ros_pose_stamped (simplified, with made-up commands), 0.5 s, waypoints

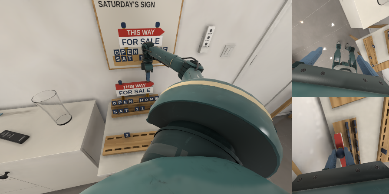R 407 -630 248, 0 -1 -100, -67 75 0, 24. L 383 164 509, 0 0 -100, 0 -100 0, 110. Base. Head -58 40. Camera 74 -72 617, 41 -65 -64, -85 -53 0
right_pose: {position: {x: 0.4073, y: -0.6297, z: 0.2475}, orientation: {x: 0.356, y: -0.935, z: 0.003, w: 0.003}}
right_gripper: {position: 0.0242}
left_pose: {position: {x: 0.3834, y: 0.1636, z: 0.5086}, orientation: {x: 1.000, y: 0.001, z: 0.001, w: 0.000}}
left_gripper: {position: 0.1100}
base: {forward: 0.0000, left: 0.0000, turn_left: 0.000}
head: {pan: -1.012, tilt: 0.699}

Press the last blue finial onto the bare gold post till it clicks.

right_pose: {position: {x: 0.4074, y: -0.6297, z: 0.2420}, orientation: {x: 0.356, y: -0.935, z: 0.003, w: 0.003}}
right_gripper: {position: 0.0002}
base: {forward: -0.0001, left: 0.0000, turn_left: 0.000}
head: {pan: -1.009, tilt: 0.698}
